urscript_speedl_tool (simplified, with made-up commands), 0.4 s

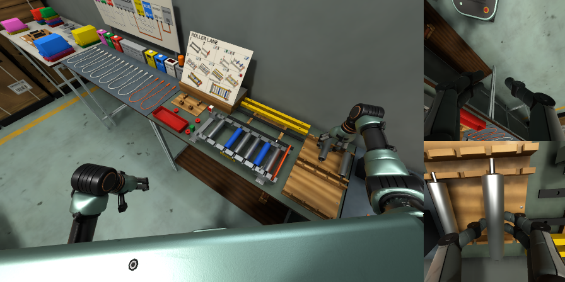R 563 653 398, 0 100 0, -81 0 58, 25, tips 0 -20 144, 12 22 146, -12 22 146. L -292 601 183, -2 98 20, -97 3 -23, 36, tips 0 27 145, 12 -26 146, -12 -26 147. Base. Camera 731, 0 83 56, 100 0 0

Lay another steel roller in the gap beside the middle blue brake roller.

right: speedl(in_tool([0.072, 0.169, -0.107, 0.00, 0.00, 0.00]), a=5)
right: rq_move(234)
right: set_thumb([0.000, 0.000, 0.000])
right: set_index([0.000, 0.000, 0.000])
right: set_middle([0.000, 0.000, 0.000])
left: speedl(in_tool([0.000, 0.000, 0.000, 0.00, 0.00, 0.00]), a=5)
left: rq_move(182)
left: set_thumb([0.000, 0.000, 0.000])
left: set_index([0.000, 0.000, 0.000])
left: set_middle([0.000, 0.000, 0.000])
set_base([0.000, 0.000, 0.000])
